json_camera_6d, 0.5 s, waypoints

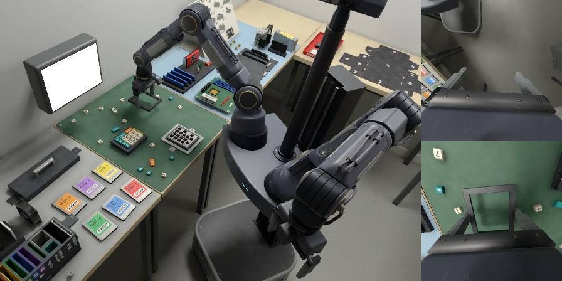R -303 -192 1538, -12 69 71, -49 58 -64, 100. L 174 249 763, -11 69 71, 42 68 -60, 110. Base. Camera 1054, 11 -69 -71
{"right": {"position": [-0.303, -0.192, 1.538], "rotation": [0.861, 0.427, -0.274, -0.495, 0.583, -0.645], "gripper": 0.100}, "left": {"position": [0.174, 0.249, 0.763], "rotation": [0.900, -0.234, 0.369, 0.422, 0.682, -0.597], "gripper": 0.110}, "base": [0.000, 0.000, 0.000]}

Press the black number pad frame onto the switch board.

{"right": {"position": [-0.166, -0.094, 1.443], "rotation": [0.843, 0.449, -0.298, -0.525, 0.564, -0.637], "gripper": 0.090}, "left": {"position": [0.174, 0.249, 0.763], "rotation": [0.900, -0.234, 0.369, 0.422, 0.683, -0.596], "gripper": 0.110}, "base": [0.000, 0.000, 0.000]}
